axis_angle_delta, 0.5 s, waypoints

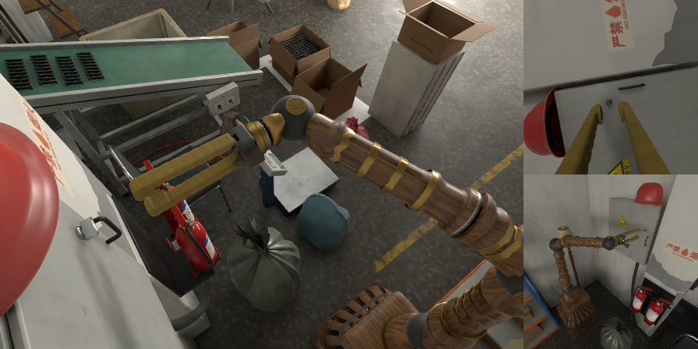R 599 561 1757, 5 100 -4, -3 -4 -100, 42. Camera 244 535 2257, 46 -28 -84, -57 -82 -4

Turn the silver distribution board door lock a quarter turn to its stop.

position: 0.1 1.8 0.3; rotation: 0.55 -0.39 0.74 4.2
